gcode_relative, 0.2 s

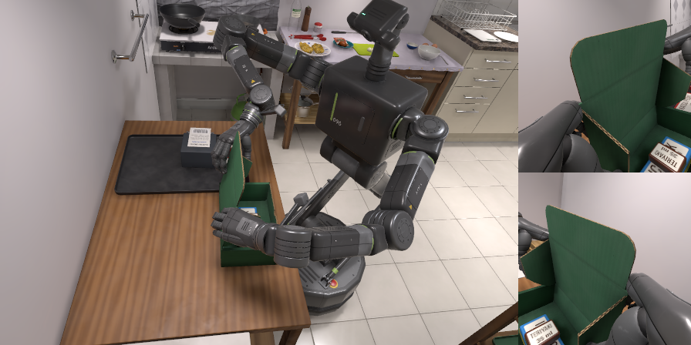R 499 -74 170, 29 41 -87, 96 -9 28, 62, tips 16 8 125, 21 85 125, 4 85 125, -12 85 121, -28 87 109. L 605 88 149, -25 -44 -86, -49 83 -28, 62, tips 16 -8 124, 20 -85 126, 4 -85 125, -12 -85 122, -27 -87 109. Base. Camera 934 473 801, -52 -53 -68, -77 63 10

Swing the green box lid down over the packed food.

T1 G91 G1 X-9.0 Y8.3 Z-13.5 A-4.4 B-1.8 C6.4 S60.6
T1 M100 (thumb) -1.1 0.7 -0.1
T2 G91 G1 X-6.6 Y1.4 Z-11.8 A0.1 B-4.9 C-6.3 S61.1
T2 M100 (index) 1.0 0.0 -1.0
